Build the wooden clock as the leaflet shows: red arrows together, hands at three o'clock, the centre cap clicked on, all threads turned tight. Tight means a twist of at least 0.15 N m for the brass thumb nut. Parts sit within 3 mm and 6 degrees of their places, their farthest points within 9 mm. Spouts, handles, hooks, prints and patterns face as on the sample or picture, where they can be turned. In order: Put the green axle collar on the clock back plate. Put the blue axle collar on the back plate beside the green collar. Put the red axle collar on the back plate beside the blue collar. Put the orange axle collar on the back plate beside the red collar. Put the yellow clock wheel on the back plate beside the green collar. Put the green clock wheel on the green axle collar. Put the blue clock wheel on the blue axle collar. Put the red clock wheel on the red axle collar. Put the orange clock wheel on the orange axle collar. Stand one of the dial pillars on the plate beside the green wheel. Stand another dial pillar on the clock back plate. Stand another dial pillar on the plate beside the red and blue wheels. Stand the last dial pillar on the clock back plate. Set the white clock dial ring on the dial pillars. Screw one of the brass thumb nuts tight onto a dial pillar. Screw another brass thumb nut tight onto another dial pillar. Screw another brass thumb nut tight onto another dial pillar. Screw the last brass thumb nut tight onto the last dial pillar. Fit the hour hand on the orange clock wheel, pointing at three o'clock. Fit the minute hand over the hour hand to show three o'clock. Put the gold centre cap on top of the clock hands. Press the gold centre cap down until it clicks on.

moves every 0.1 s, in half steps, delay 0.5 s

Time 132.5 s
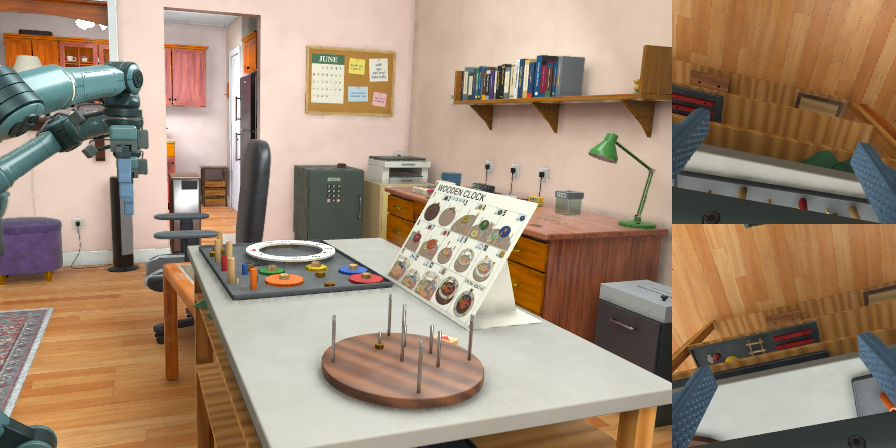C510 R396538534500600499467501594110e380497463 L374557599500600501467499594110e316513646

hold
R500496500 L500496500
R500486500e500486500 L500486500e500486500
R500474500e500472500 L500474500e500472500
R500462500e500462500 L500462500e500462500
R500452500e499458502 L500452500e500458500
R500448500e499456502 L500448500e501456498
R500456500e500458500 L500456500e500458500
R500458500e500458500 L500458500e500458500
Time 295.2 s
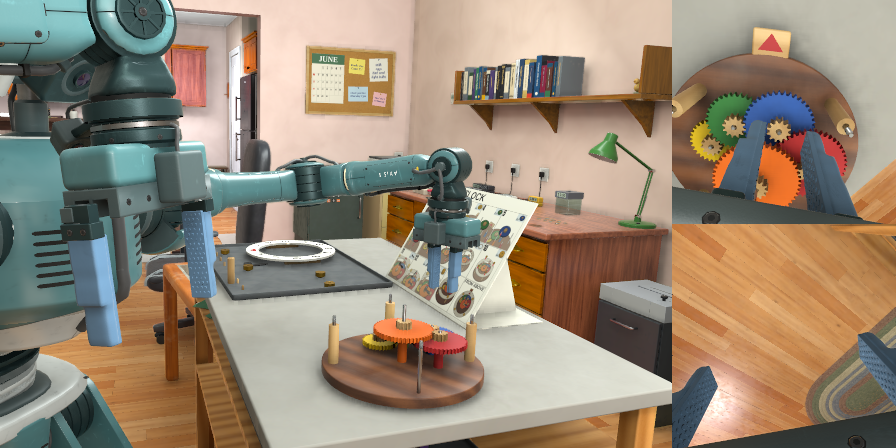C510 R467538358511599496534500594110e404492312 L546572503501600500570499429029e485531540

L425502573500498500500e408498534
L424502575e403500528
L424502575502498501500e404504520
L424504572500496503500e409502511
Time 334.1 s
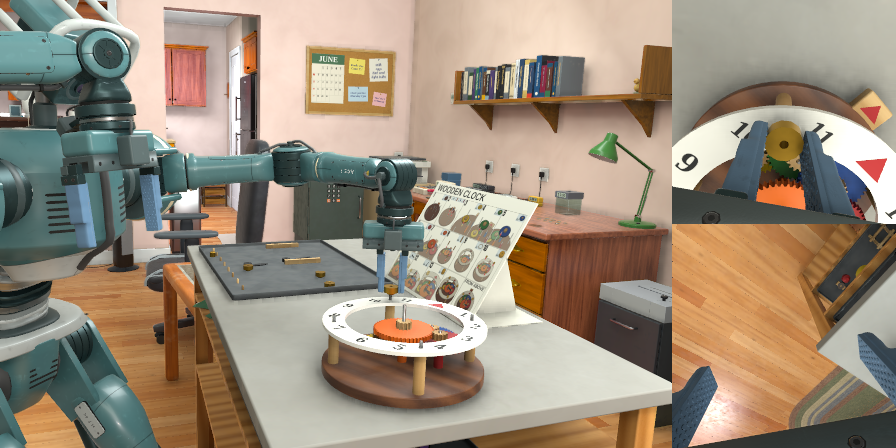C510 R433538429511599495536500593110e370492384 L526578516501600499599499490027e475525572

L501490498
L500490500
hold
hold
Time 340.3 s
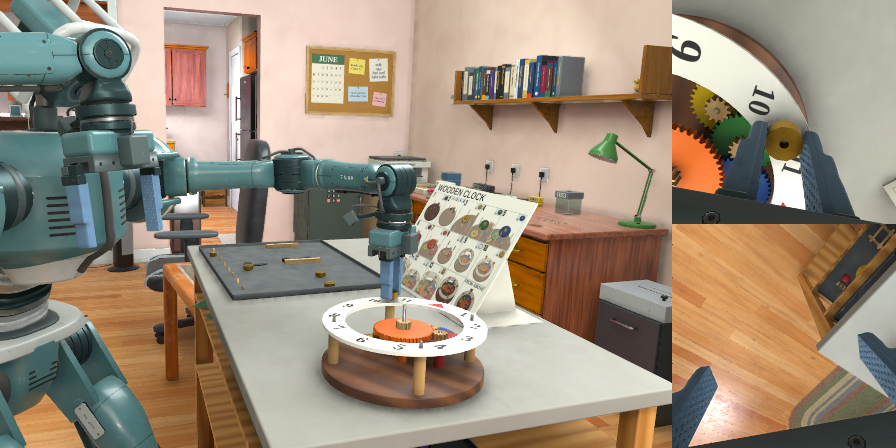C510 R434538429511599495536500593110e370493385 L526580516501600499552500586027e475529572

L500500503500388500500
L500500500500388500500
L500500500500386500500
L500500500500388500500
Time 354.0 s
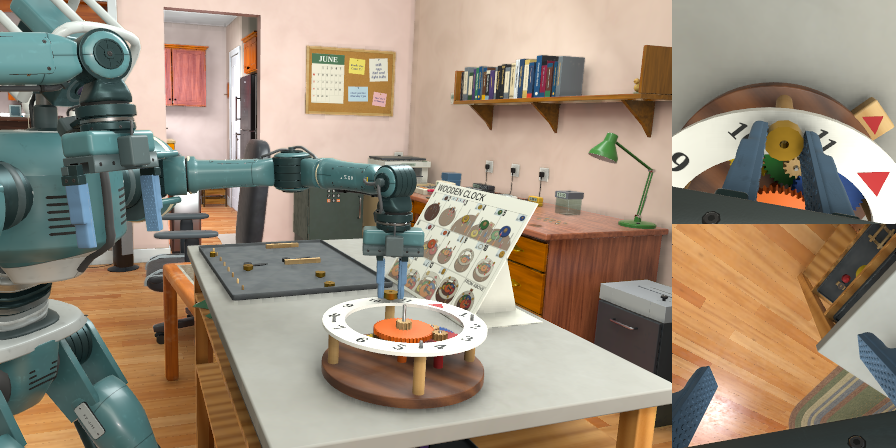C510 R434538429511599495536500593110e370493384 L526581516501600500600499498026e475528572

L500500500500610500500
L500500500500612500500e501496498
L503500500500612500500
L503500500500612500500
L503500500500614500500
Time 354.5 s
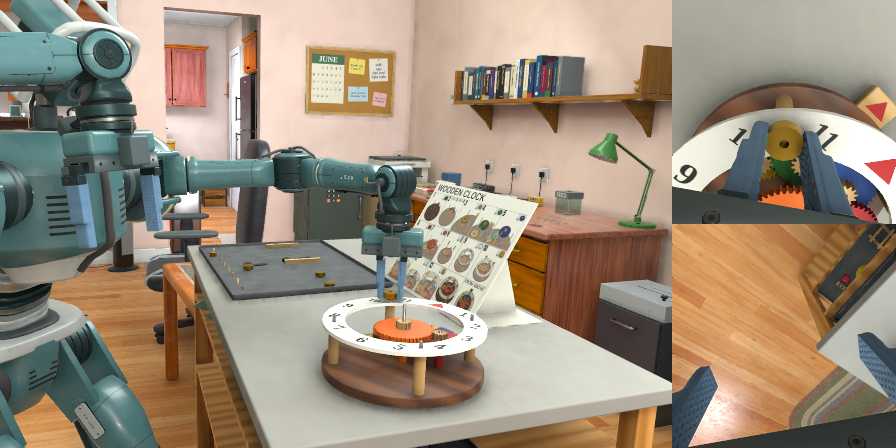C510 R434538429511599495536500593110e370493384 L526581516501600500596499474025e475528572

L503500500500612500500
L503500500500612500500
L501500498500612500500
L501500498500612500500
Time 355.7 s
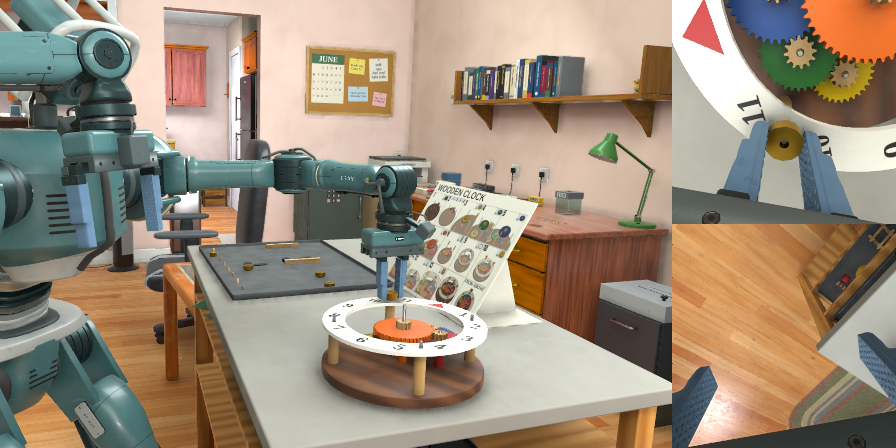C510 R434538429511599495536500593110e370492384 L526581516501600500405500470025e475529572

L500500497500614500500
L500500497500614500500
L500500497500608500500
L500500497500574500500
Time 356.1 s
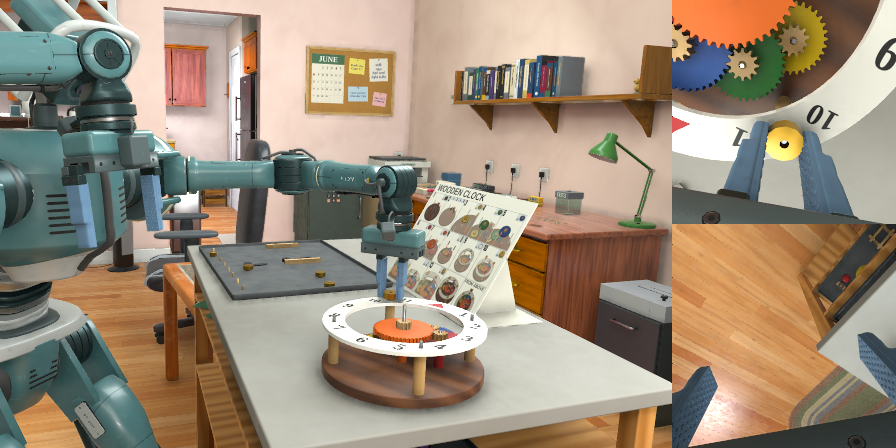C510 R434538429511599495536500593110e370492384 L526581516501600500414501552025e475529572

L498500499500540500500
L498500499500518500500
hold
hold
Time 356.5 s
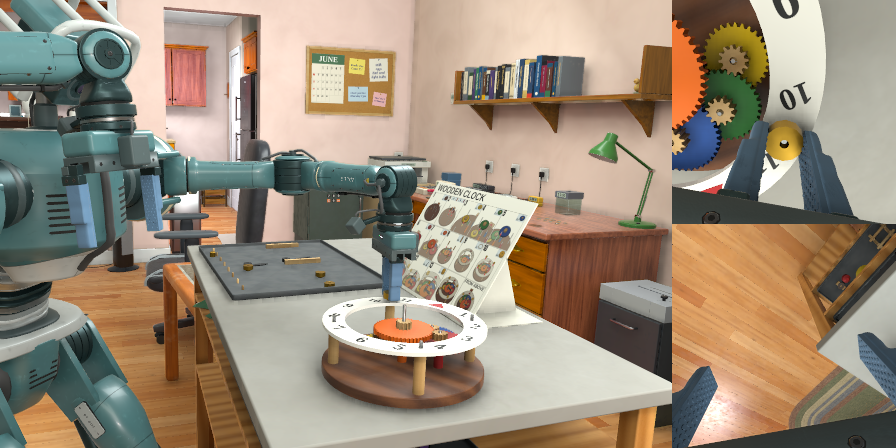C510 R434538429511599495536500593110e370492384 L526581516501600500483500599025e475530572

L498500499499502502510
hold
L500500500500500500500
hold
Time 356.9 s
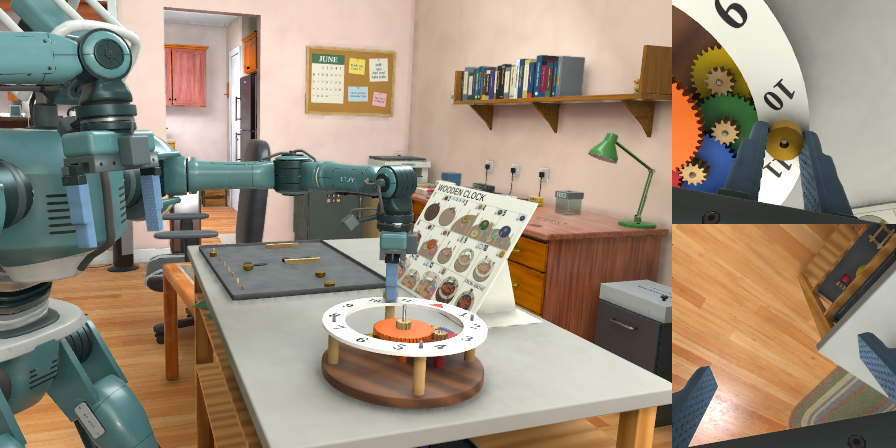C510 R434538429511599495536500593110e370492384 L526581516501600500510500599025e475530572

L500496500
L500470500
L499446504500496500504
L491450534500478500500e491470531
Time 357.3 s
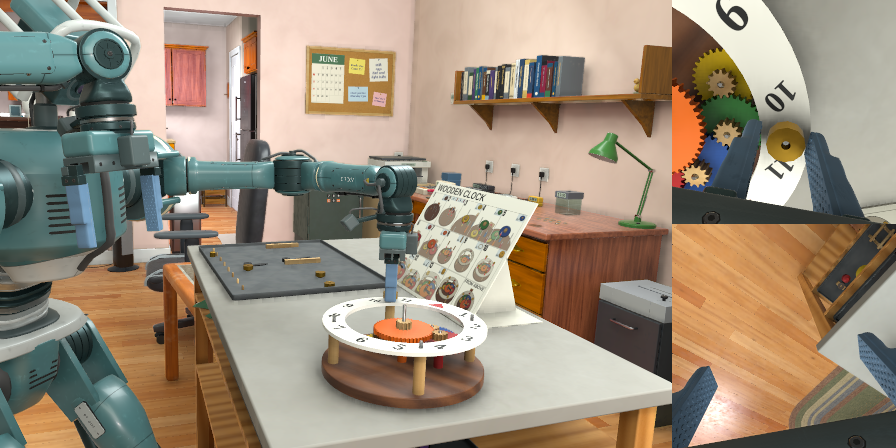C510 R434538429511599495536500593110e370492384 L526581516501600499511501599035e475530572

L480468566500460500500e481480565
L474488587499446502500
L473502591499442502500
L472510593500440500500
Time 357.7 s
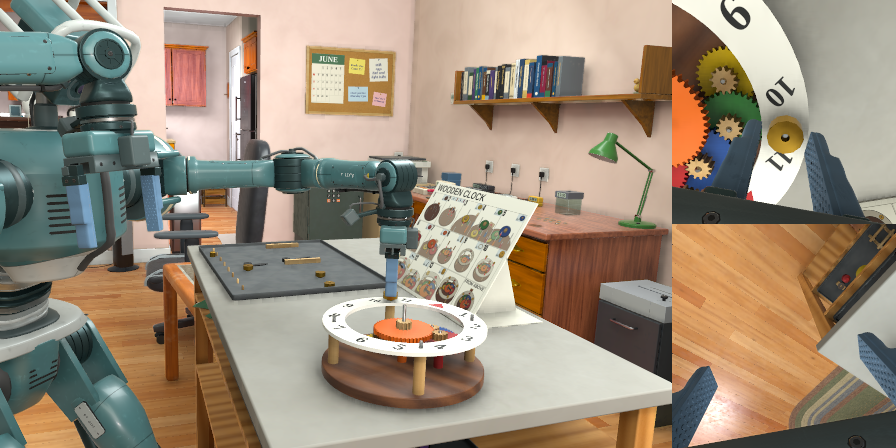C510 R434538429511599495536500593110e370492384 L526576516501600500510500599035e475529571

L470514594502440501500
L470516594502440501500
L472516593500440500500
L472516593500440500500
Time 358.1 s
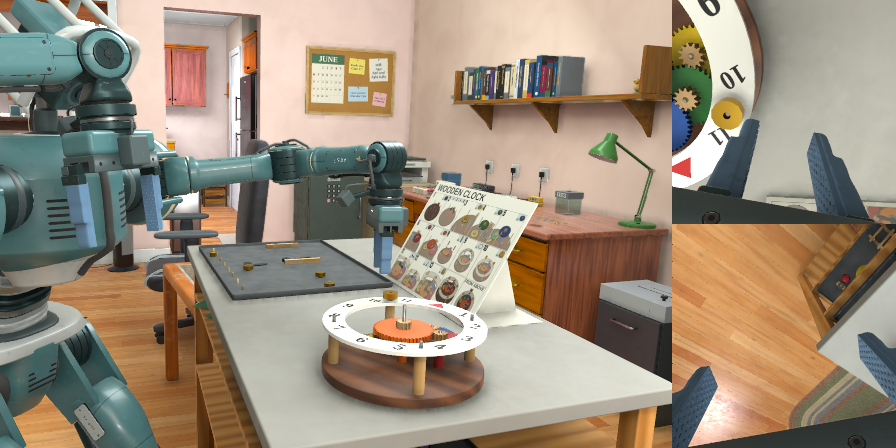C510 R434538429511599495536500593110e370494385 L522571531501600499477501597039e472525584

L470518594502440501500
L470518594500440503500
L470518594499440502500
L470518594500440500500e438502548
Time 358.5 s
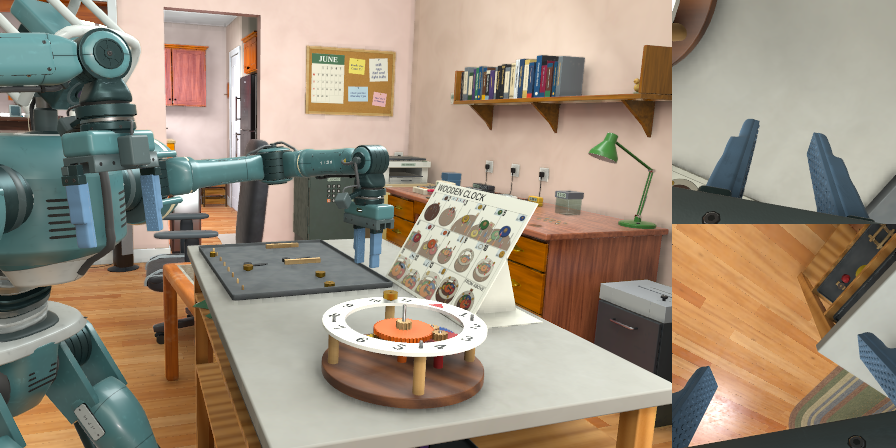C510 R434538429511599495536500593110e370494385 L515574551501600500436501577039e462527602

L470518594502440501500
L472518593502440501500
L470520594500440500500
L470520594500440500500
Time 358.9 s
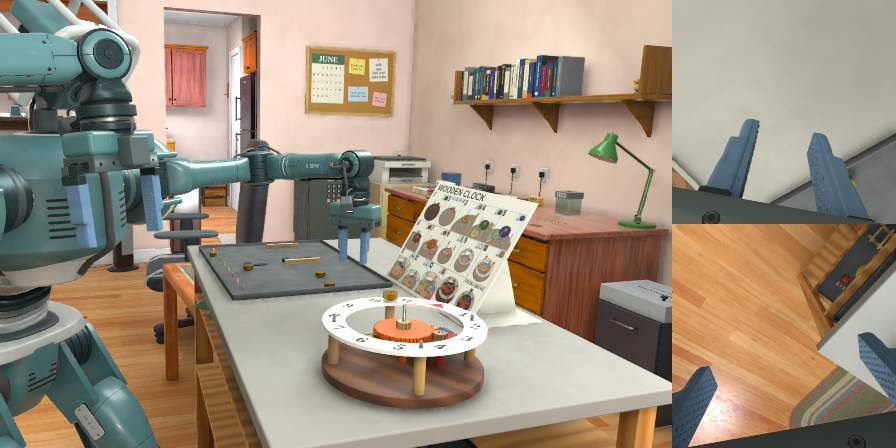C510 R434538429511599495536500593110e370494385 L509578572500600499409501540039e450530616

L470520594500442500500
L472518593502442501500
L472518593502442501500
L471520590500442500500e454506512
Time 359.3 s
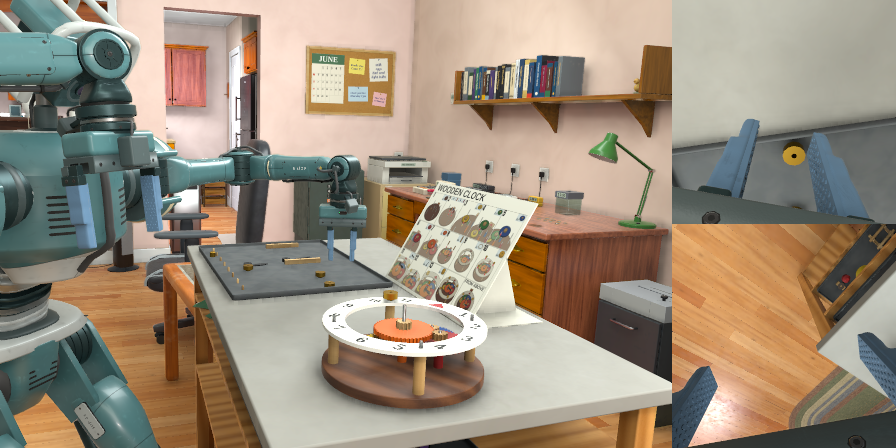C510 R434539429511599495536500593110e370493384 L503582593500600499400500495039e437531625

L472518583500446500500e462508508
L480512563500460500500e476504504
L486508543503474500500e485502503
L494506521503486500500
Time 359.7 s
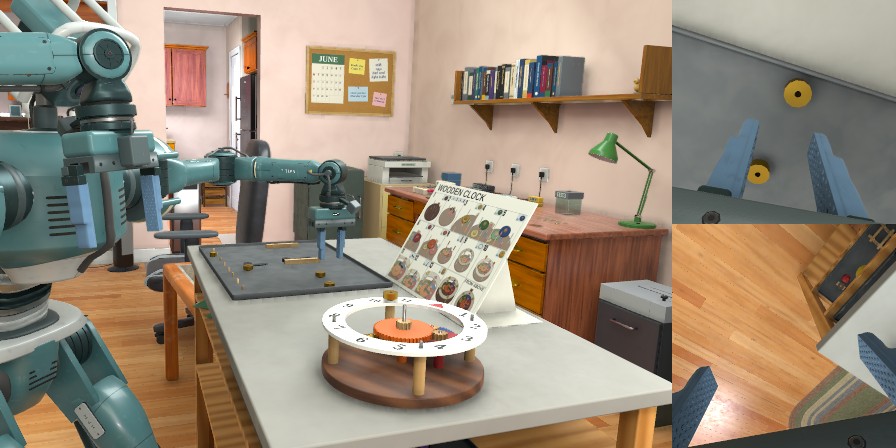C510 R434538429511599495536500593110e370493384 L496587614500600499413500451039e424532631

hold
L500500500
hold
L500494500
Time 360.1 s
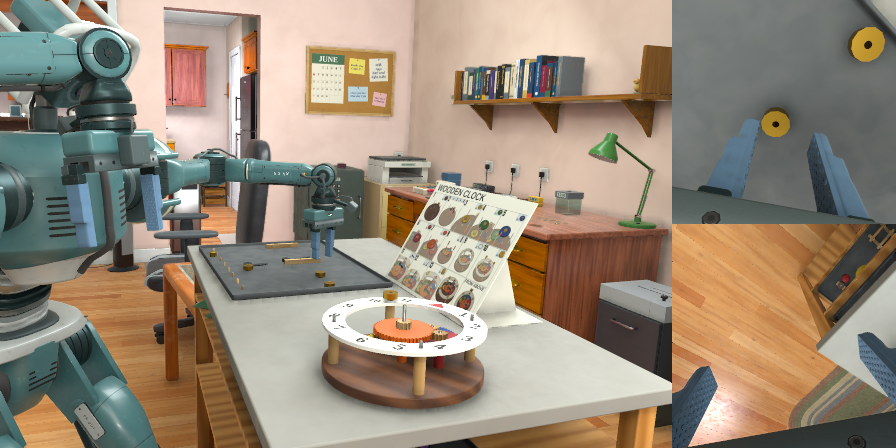C510 R434538429511599495536500593110e370493385 L491590630500600499435499424039e416533633

L500470500
L500442500
L500422500
L501414498
L501430498
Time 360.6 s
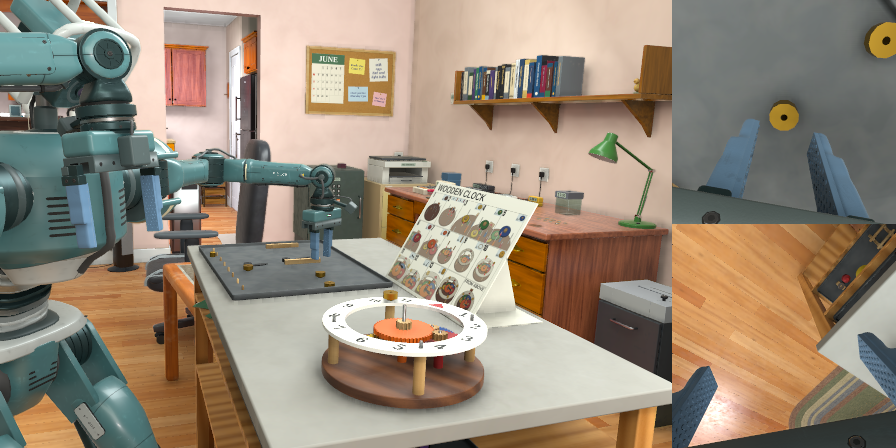C510 R434538429511599495536500593110e370493385 L491591631501600500438500421039e415534633

L500454500
L499478502
hold
hold
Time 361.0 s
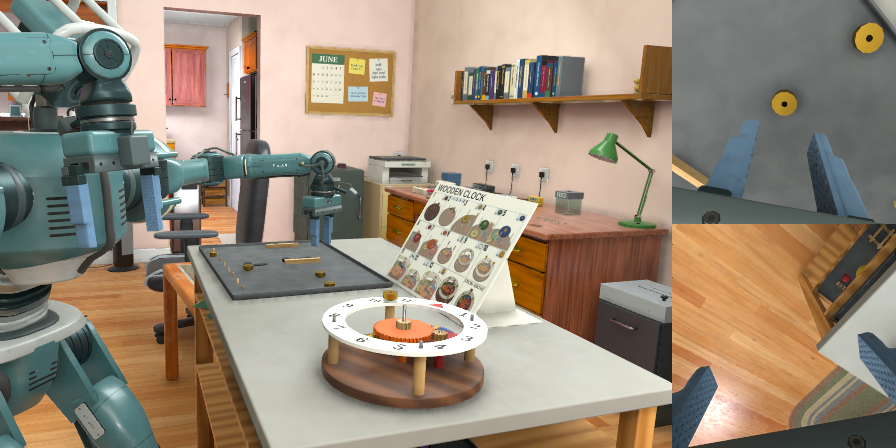C510 R434538429511599495536500593110e370493385 L491579632501600500438501421039e416533633

hold
L501530498
L501562498
Re498500499 L499582502e487508503
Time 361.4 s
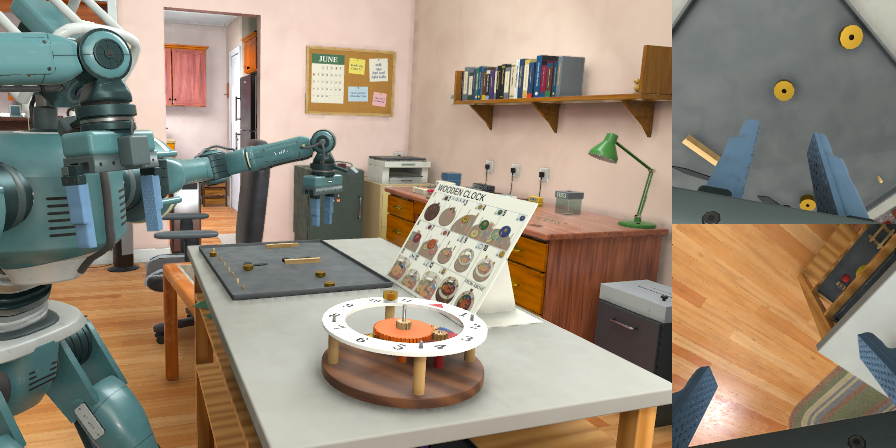C510 R434538429511599495536500593110e370493385 L491568632501600500438501421039e418533633

L499586502
L500568500
L498548499
L498522499
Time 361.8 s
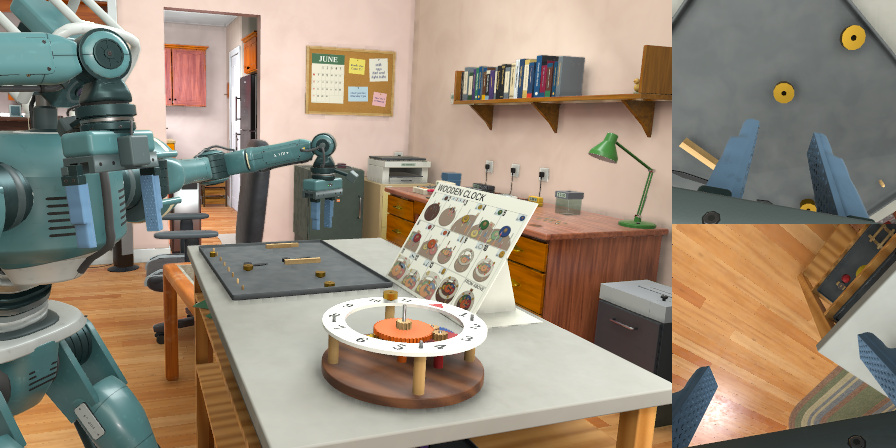C510 R434538429511599495536500593110e370493385 L491573631501600500438501421039e417533633

L500506500
hold
hold
L500520500
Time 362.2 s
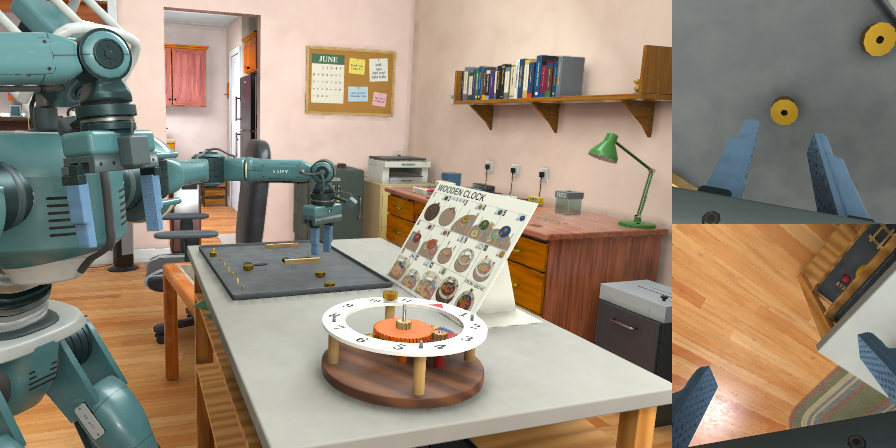C510 R434538429511599495536500593110e370493385 L491589631500600500438500421039e415533633

L500540500
L500548500
L500544500
L500536500
L500524500
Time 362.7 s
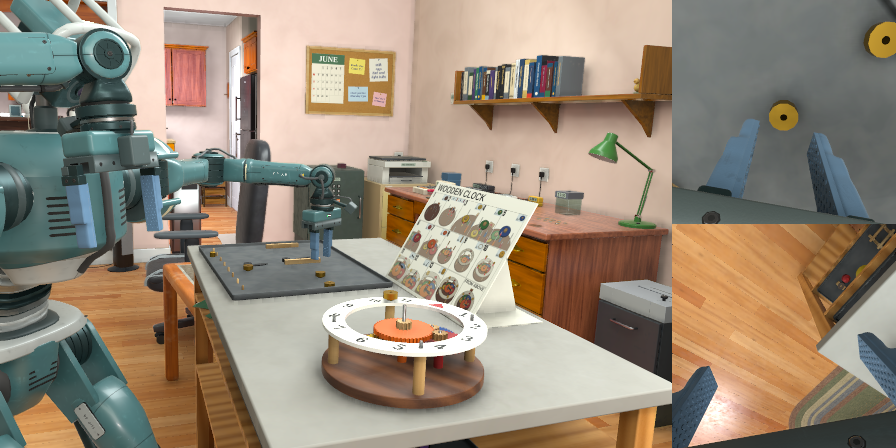C510 R434538429511599495536500593110e370493385 L491591631501600500438500421039e415533633

hold
hold
hold
L502500501500500500461
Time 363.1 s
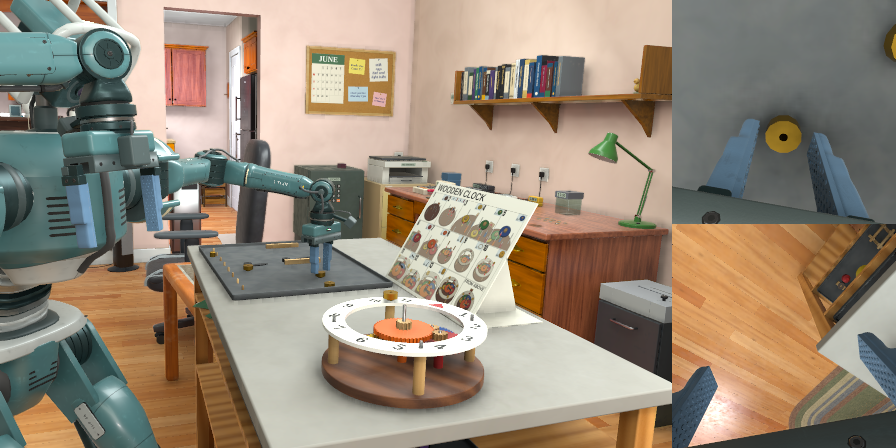C510 R434538429511599495536500593110e370493385 L491601631500600500438500421039e416533633

hold
hold
hold
hold
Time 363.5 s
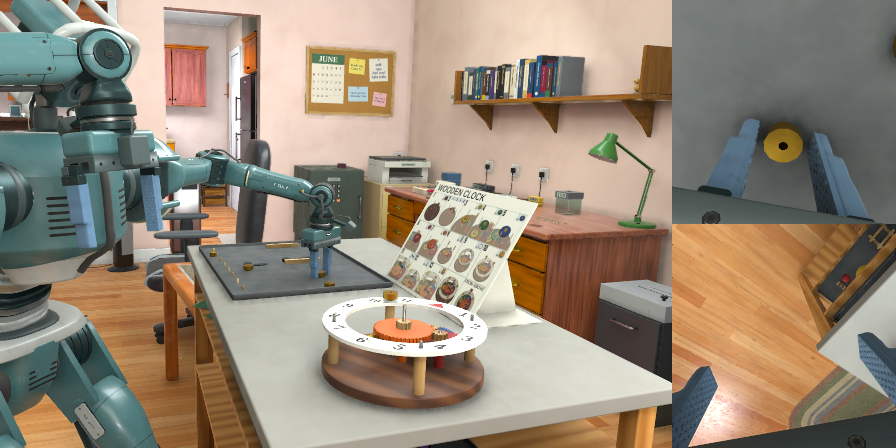C510 R434538429511599495536500593110e370493385 L491603631500600499438500421039e417533633

hold
hold
hold
L512484479500482500500
